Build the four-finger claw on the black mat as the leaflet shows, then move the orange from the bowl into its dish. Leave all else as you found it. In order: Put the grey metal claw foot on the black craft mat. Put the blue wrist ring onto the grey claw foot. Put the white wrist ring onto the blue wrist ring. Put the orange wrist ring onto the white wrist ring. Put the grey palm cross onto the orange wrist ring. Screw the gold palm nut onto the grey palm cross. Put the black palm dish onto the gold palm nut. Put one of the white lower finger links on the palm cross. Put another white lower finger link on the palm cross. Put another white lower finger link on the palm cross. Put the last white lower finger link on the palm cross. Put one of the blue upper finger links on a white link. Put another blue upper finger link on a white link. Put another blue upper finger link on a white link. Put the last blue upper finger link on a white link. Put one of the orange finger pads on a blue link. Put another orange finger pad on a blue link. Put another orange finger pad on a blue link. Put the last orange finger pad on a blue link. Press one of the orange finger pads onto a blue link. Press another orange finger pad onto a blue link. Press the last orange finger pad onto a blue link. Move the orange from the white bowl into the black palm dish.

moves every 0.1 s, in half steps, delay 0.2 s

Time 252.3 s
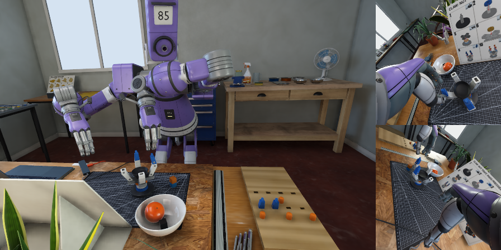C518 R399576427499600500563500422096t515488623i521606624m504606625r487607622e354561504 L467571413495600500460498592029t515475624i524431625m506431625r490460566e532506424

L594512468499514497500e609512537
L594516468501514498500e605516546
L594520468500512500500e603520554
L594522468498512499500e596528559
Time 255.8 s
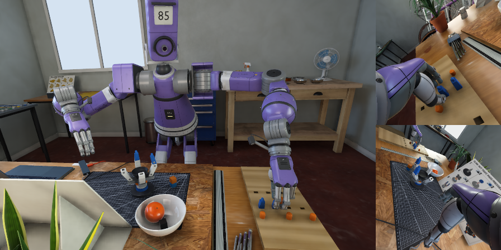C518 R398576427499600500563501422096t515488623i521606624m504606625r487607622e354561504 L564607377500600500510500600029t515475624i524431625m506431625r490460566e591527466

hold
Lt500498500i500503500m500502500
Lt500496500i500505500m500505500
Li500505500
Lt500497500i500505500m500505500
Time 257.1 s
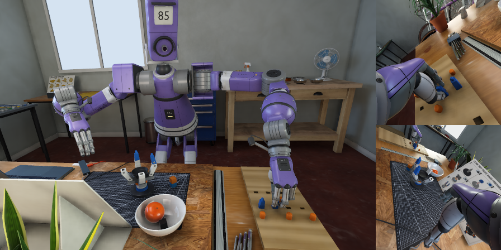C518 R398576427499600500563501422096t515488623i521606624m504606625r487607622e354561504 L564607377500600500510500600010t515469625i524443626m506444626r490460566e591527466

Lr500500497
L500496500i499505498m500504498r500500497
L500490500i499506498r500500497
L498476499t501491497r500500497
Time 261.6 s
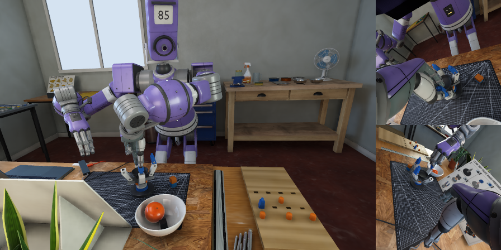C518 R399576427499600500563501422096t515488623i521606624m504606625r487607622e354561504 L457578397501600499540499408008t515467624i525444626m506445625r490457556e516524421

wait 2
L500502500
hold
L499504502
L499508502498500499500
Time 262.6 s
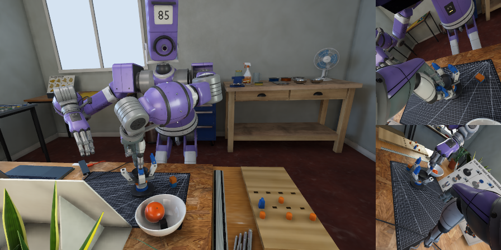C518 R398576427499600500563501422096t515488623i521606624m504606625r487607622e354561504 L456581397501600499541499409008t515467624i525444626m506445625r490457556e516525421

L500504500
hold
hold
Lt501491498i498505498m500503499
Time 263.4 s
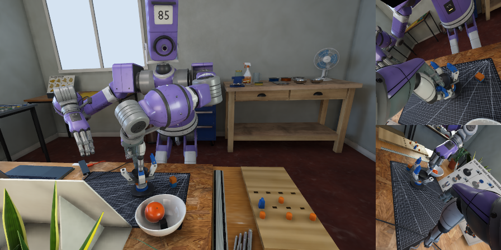C518 R398576427499600500563501422096t515488623i521606624m504606625r487607622e354561504 L456582397501600499541499409009t515468624i524444626m506445626r490457556e516526421

Lt500502500i500497500m500497500
Lt500506500i500493500m500492500r500501502
Lt500508500i500489500m500488500r500501505
Lt500505500m500491500r500501505
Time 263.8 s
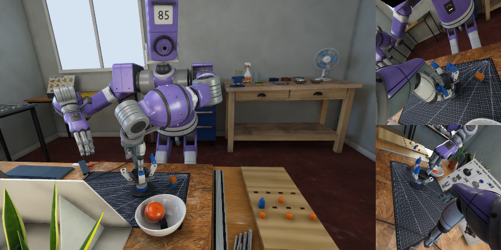C518 R398576427499600500563501422096t515488623i521606624m504606625r487607622e354561504 L456582397501600499541499409014t515471624i525441626m506442625r490457556e516526421

Lt500501500i499495500r500501505
Lr500501505
Lr500501504
Lt500499500r500501503
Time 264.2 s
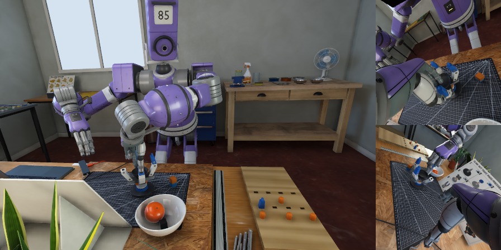C518 R398576427499600500563501422096t515488623i521606624m504606625r487607622e354561504 L456582397501600499541499409030t515476624i524431626m506431625r490458562e516526421

hold
hold
L500498500
L502492501
L504482500
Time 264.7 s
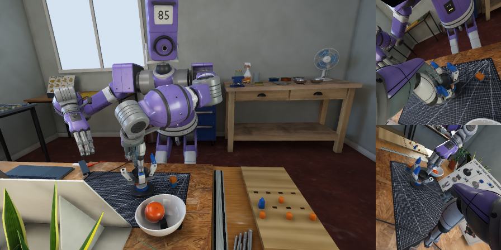C518 R398576427499600500563501422096t515488623i521606624m504606625r487607622e354561504 L456582397501600499541499409029t515475624i524431626m506431625r490460566e516526421

L507472499500498500500
L522466496500492500500
L542466493500486500500
L565474489500480500500e570482505
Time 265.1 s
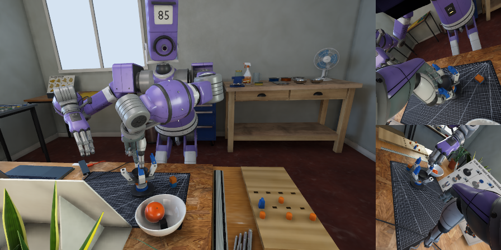C518 R398576427499600500563501422096t515488623i521606624m504606625r487607622e354561504 L458577397501600499542499409029t515475624i524431626m506431625r490460566e517524421

L582486486500476500500e583486510
L592502485502474501500e586496516
L597512483502470501500e588504521
L597518483500470500500e584508526
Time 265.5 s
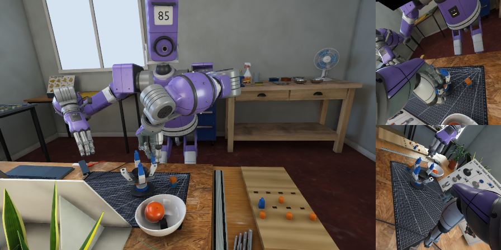C518 R399576427500600500563500422096t515488623i521606624m504606625r487607622e354562504 L473573394501600499556498417029t515475624i524431626m506431625r490460566e532521422

L598520486500470500500e581510531
L596522485500470500500e573508533
L597524483500470500500e566510534
L594526484500472500500e558514535
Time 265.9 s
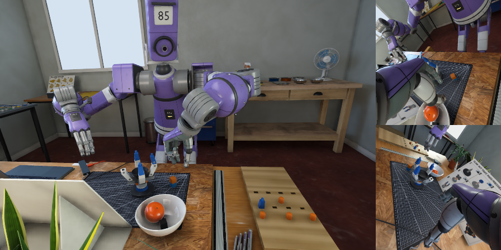C518 R398576427499600500563500422096t515488623i521606624m504606625r487607622e354561504 L497577389501600499576499435029t515475624i524431626m506431625r490460566e555522429

L594528484500472500500e553512537
L594528484500472500500e544510532
L596530485500472500500
L594534484500472500500
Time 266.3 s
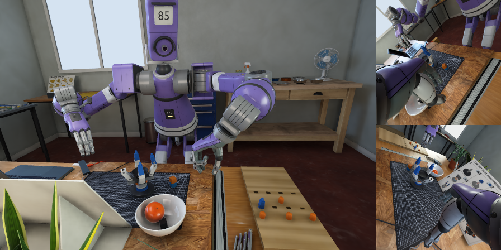C518 R398576427499600500563500422096t515488623i521606624m504606625r487607622e354561504 L517583386500600499588499453029t515475624i524431626m506431625r490460566e567525436

L592534485500472500500
L592536485500472500500
L592538485500472500500e515512515
L577534486501476498500
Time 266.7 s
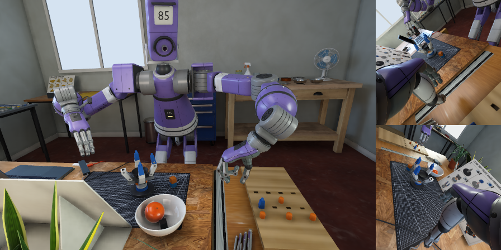C518 R398576427499600500563500422096t515488623i521606624m504606625r487607622e354561504 L538591382500600500596500473029t515475624i524431626m506431625r490460566e573530442

L567528488499480497500
L547522493498486499500
L531516496500490500500
L515508497
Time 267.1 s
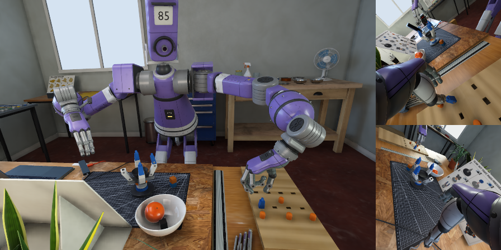C518 R398576427499600500563500422096t515488623i521606624m504606625r487607622e354562503 L553597379500600500599500488029t515475624i524431626m506431625r490460566e574532443

hold
hold
hold
hold
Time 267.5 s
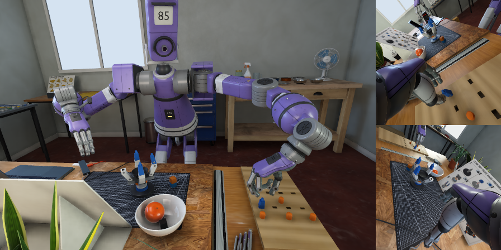C518 R398576427499600500563501422096t515488623i521606624m504606625r487607622e354562503 L555598379500600500599500490029t515475624i524431626m506431625r490460566e574533442

L498504499500498500500
L498510499
L498520499500498500500
L496528498498498499500
L496530500
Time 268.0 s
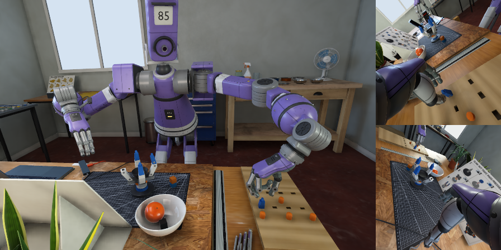C518 R398576427499600500563501422096t515488623i521606624m504606625r487607622e354561503 L554600379500600500600500491029t515475624i524431626m506431625r490460566e573534442

L497528501
L500520500
L500512500
hold
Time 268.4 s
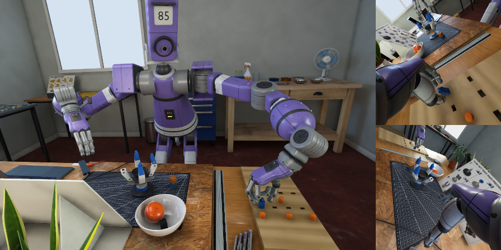C518 R398576427499600500563501422096t515488623i521606624m504606625r487607622e354562503 L554606379500600500600500491029t515475624i524431626m506431625r490460566e572537442

hold
hold
Lt500495500i500506500m500505500
hold
Lt500495500i500507500m500505500
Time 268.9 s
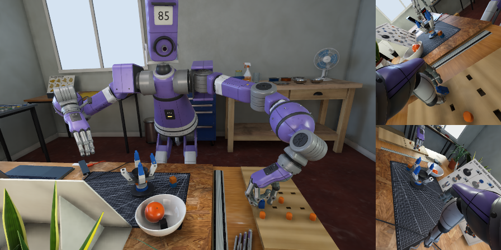C518 R398576427499600500563501422096t515488623i521606624m504606625r487607622e354562503 L554607378500600499600500491027t515474624i524432626m506432626r490460566e572537442

Lt500496500i500507500m500506500
Lt500496500i500507500m500505500
Lt500496500i500507500m500506500
Lt500501500i500502499m500506500
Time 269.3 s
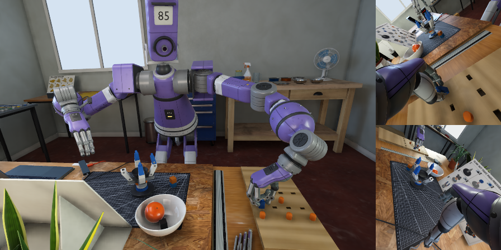C518 R398576427499600500563501422096t515488623i521606624m504606625r487607622e354562503 L554607379500600499600500491013t515469624i524441626m506440626r490460566e572537442

Lt500501500m500506500
Lt500495499i499505499m500501499
Lt501489498i499507499m500501499r500500499
Lt501488497m500501498r500500497
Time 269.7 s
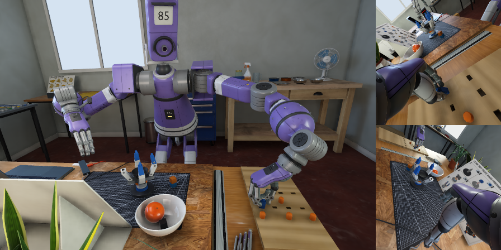C518 R398576427499600500563501422096t515488623i521606624m504606625r487607622e354562503 L554607378500600499600500491011t515470625i524443626m506444626r490460566e572537442

Lm500503498
L500498500i498507497r500500497
L501494498i498508497m500504498r500500497
L498484499500498500500
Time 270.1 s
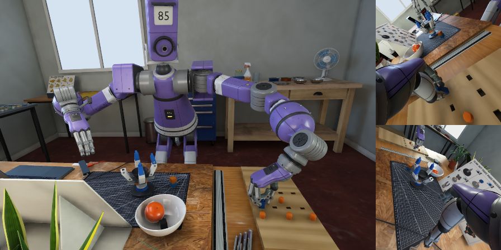C518 R398576427499600500563501422096t515488623i521606624m504606625r487607622e354562503 L554607379500600500600500491009t515467624i525443627m506443625r490460562e572537442

L493470501500496500500r500500497
L480458503500490500500e522470518
L462452507500482500500r500499497e530464525
L444450512500472500500
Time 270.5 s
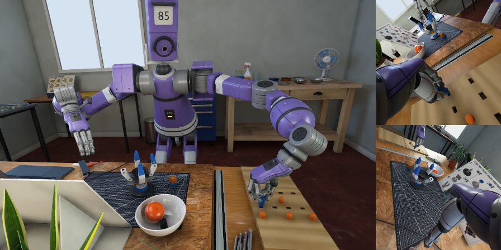C518 R399576427499600500563501422096t515488623i521606624m504606625r487607622e354561503 L552601379501600500600499495009t514468624i524443626m507443625r490460559e575534444

L429452515500462500500
L415450516500456500500t503489497m499504498r500499499
L409454518502454501500t503488497m499505498
L408458520502454501500t503487496i498508497r500499499e510470514
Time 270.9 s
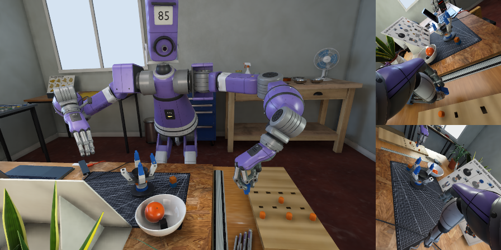C518 R399576427499600500563501422096t515488623i521606624m504606625r487607622e354561503 L537590382502600500597498522009t514468624i524443626m507443625r490458557e583527452

L406458521500452500500e503466506
L407460519500454500500i498509497e495468493
L407462519502454501500e484466483
L407462519502452501500e473464470
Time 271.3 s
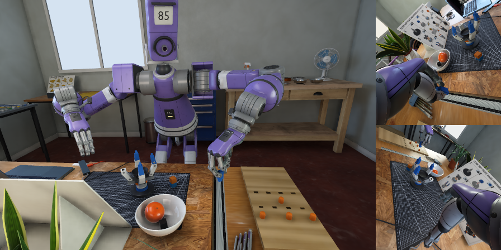C518 R398576427499600500563501422096t515488623i521606624m504606625r487607622e354561504 L517581387503600501584497554009t515467624i525443626m506443625r490457556e583520453

L407462519500450500500e460462459
L404464520500450500500e447460450
L407466519501452498500e433460442
L405468518499450497500e417458439
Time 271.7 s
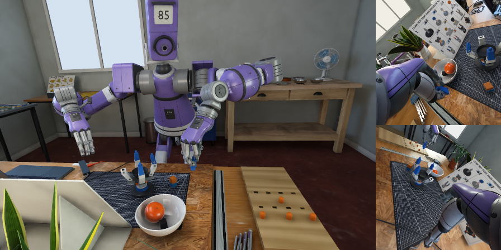C518 R398576427499600500563501422096t515488623i521606624m504606625r487607622e354561504 L499574391503600502563497578008t515467624i525443626m506443625r490457556e578514448

L403466517498450499500e399456438
L404474520501450498500e387458443
L402474519499450497500e373460449
L402486519499450497500e366472459
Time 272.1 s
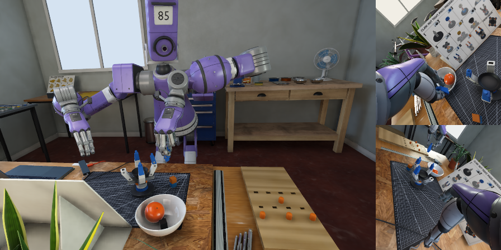C518 R398576427499600500563501422096t515488623i521606624m504606625r487607622e354561503 L478567395504600503530496595008t515467624i525443626m506443625r490457556e560505435

L404498520499450497500e358484469
L408516520499452497500e362496480
L414534518499458497500e369514488
L426544516499464497500e388528494
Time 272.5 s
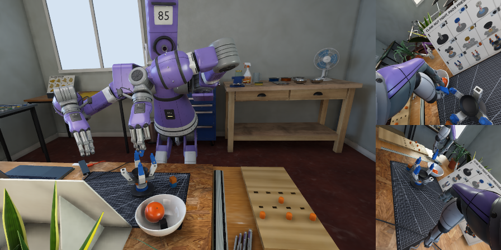C518 R398576427499600500563501422096t515488623i521606624m504606625r487607622e354561503 L455566400505600504488496599008t515467624i525443626m506443625r490457556e523498426

L443548513498470499500e412530499
L461542509498480499500e439532500
L478528504500490500500e467528499
L490516502500496500500t503490497m500503498r500499500e488518498
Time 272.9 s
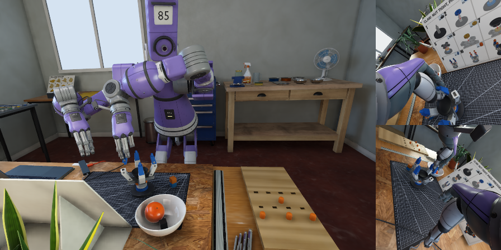C518 R398576427499600500563501422096t515488623i521606624m504606625r487607622e354561503 L442575403506600505466497594008t515467624i525443626m506443625r490457556e503505425

Lt503492498i498508497m500503499e495514497
hold
hold
L500500500499496502500
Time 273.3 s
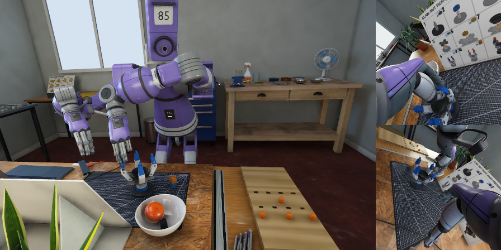C518 R398576427499600500563501422096t515488623i521606624m504606625r487607622e354561503 L440577404506600505464497593009t515467624i525443626m506444625r490457556e501508425

L501502498498490504500e505516496
L503504499497486505500e508524493
L503504499496484507500
L500502500499486506500
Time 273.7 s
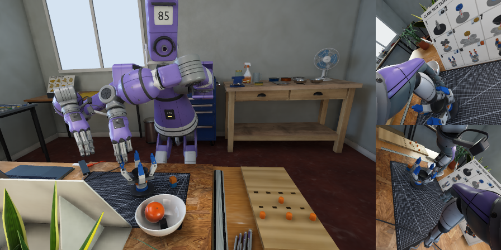C518 R398576427499600500563501422096t515488623i521606624m504606625r487607622e354561503 L441578403503600504458498591009t515468624i525443626m506444625r490456556e502511424

L502504501500490504500
L500502500499494502500
L500500500
hold
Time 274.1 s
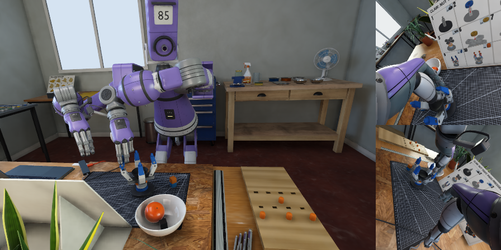C518 R398576427499600500563501422096t515488623i521606624m504606625r487607622e354561504 L441578403499600503451497587009t515468624i525443626m506444625r490456556e502512424

hold
Le501508498
L500500500501500498500
Le496514498
Re500498500 L499498502500502496500e499518497
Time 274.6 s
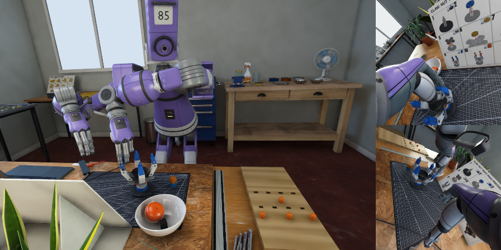C518 R399576427499600500563501422096t515488623i521606624m504606625r487607622e354562503 L441578403499600503451497587009t515468624i525443626m506444625r490456556e502513424

Le499520497
hold
L500502500501500498500e498510499
hold
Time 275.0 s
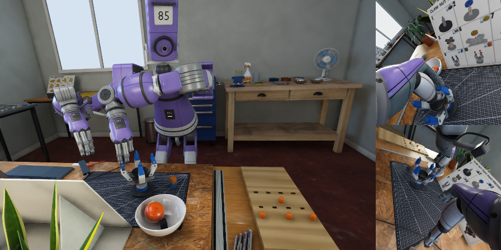C518 R398576427499600500563501422096t515488623i521606624m504606625r487607622e354561504 L441578404501600503452498588009t515468624i525443626m506444625r490456556e502516423

hold
hold
Lt504490498m500502499r500501500
hold
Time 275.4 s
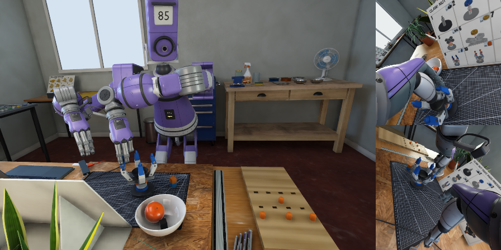C518 R398576427499600500563501422096t515488623i521606624m504606625r487607622e354561504 L441578404502600504452498587009t515468624i525443626m506444625r490456556e502517423

L498502499
L498506499e501516498
L500512500e499526497
L502514501e504524497
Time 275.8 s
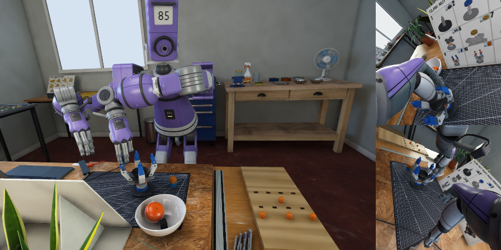C518 R398576427499600500563501422096t515488623i521606624m504606625r487607622e354561504 L440579404502600504452498588009t516467625i525443626m506444625r490457556e501518423

L502512501e501518498
L500512500t502489496i497509497m500503498e498514499
L500512500t503488496i497509497e500506500
Lt503487496r500499500
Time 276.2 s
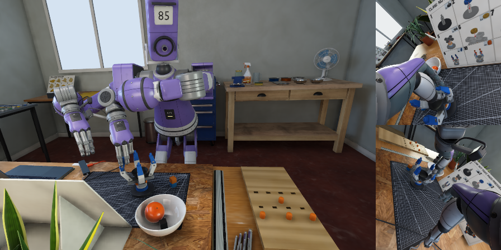C518 R399576427499600500563500422096t515488623i521606624m504606625r487607622e354561504 L441580404502600503452498587009t515468625i525443626m506444625r490457556e502522423

hold
hold
hold
L500504500
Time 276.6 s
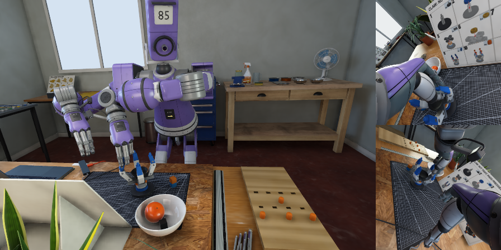C518 R399576427499600500563501422096t515488623i521606624m504606625r487607622e354561504 L441581404502600503452498587009t515467624i524443626m506443625r490457556e502522423

L497500501
L497498501
L498498499
hold
